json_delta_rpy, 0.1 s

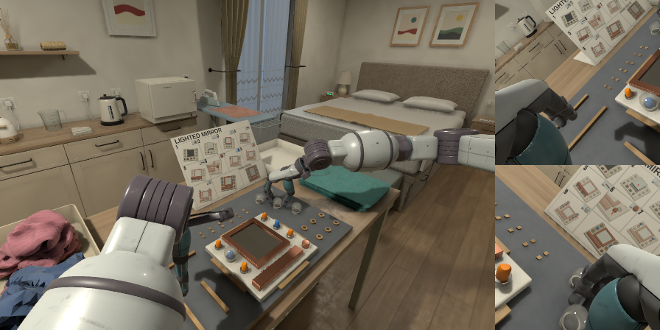R 767 -210 51, 2 0 -100, 96 27 2, 31, tips 21 31 153, 33 83 154, 9 83 154. L 648 278 172, 0 0 -100, -94 34 0, 119, tips 21 12 152, 30 -128 154, 6 -128 154. Base. Camera 259 440 599, 65 -62 -44, -68 -73 2

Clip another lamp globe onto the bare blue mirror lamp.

{"right": {"position": {"x": 0.0, "y": 0.0, "z": 8.0}, "rotation": {"roll": 0.0, "pitch": 0.0, "yaw": -0.5}, "grip": 0.13, "thumb": {"thumb_x": -0.1, "thumb_y": 2.4, "thumb_z": -1.1}, "index": {"index_x": -0.3, "index_y": -1.9, "index_z": -0.1}, "middle": {"middle_x": -0.2, "middle_y": -1.0, "middle_z": -0.4}}}
